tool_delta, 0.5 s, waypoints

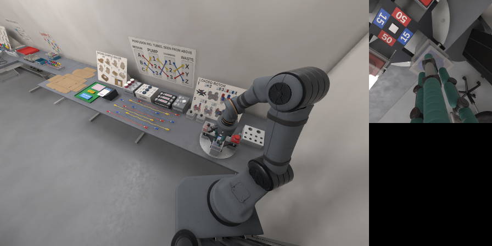R 211 668 374, 0 100 0, 85 0 -53, 31. Base. Camera 1631, 0 79 61, 100 0 0

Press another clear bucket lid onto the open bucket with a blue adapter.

R509491452500500500500
